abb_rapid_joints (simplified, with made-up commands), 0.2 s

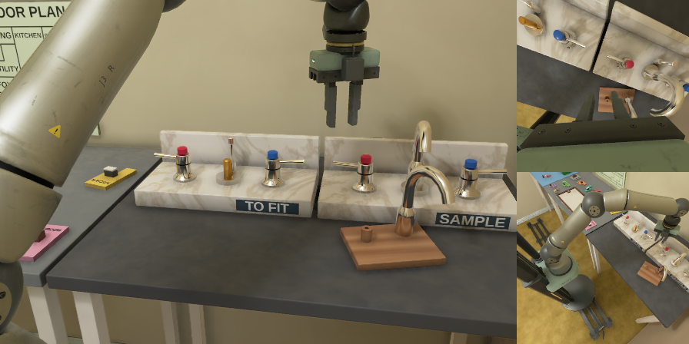R joints 21 42 -16 61 11 78 -62, 599 -311 205, 0 0 -100, 45 -89 0, 30. Torso joints 475. Base. Camera -247 -346 460, 90 20 -39, 21 -98 -3
MoveAbsJ [21.0,42.0,-15.9,60.9,11.0,78.4,-61.8], v10, fine, tool0;
g_MoveTo 30.2;
Set_torso [475.2];
Set_base [0.0,0.0,0.0];

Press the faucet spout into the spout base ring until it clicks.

MoveAbsJ [26.2,42.9,-15.1,58.6,10.5,79.6,-69.4], v300, fine, tool0;
Set_base [0.0,0.1,0.0];
